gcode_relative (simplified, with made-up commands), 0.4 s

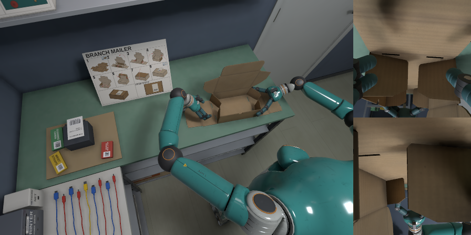R 502 -117 48, 7 86 -51, -100 9 1, 126, tips 0 -93 134, 12 76 146, -12 77 144. L 536 164 62, -5 -66 -75, 100 -7 -1, 78, tips 0 48 145, 12 -47 147, -12 -48 146. Base. Camera 93 478 959, 43 -15 -89, -30 -95 1

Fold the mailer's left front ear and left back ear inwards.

T1 G91 G1 X2.8 Y-0.5 Z4.2 A0.6 B3.1 C0.0 S126.1
T1 M100 (thumb) 0.0 -5.1 -4.6
T1 M100 (index) 0.0 5.6 -2.0
T1 M100 (middle) 0.0 4.9 -2.5
T2 G91 G1 X9.6 Y83.0 Z20.0 A6.4 B3.3 C5.7 S49.8
T2 M100 (thumb) 0.0 -4.7 0.0
T2 M100 (index) 0.0 13.3 0.0
T2 M100 (middle) 0.0 13.4 0.0
